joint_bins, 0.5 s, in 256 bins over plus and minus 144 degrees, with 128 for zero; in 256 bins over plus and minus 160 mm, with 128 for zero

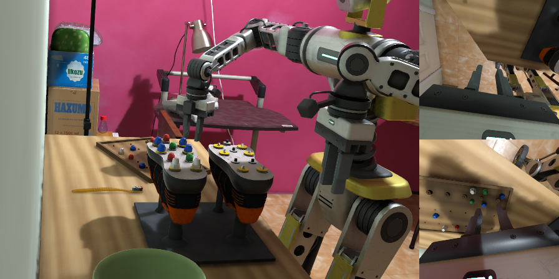R joints 87 97 -113 123 -104 68 -6, 275 -408 888, 1 1 -100, -57 82 0, 32. L joints 46 83 -34 123 -88 102 30, 330 359 1047, 0 0 -100, -14 -99 0, 30. Torso joints 460. Base. Camera 892 1043 1350, -41 -87 -28, -91 39 12

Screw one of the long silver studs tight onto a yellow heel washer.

130 127 118 118 128 120 139 75 128 128 128 128 128 128 128 71 129 128 128 128
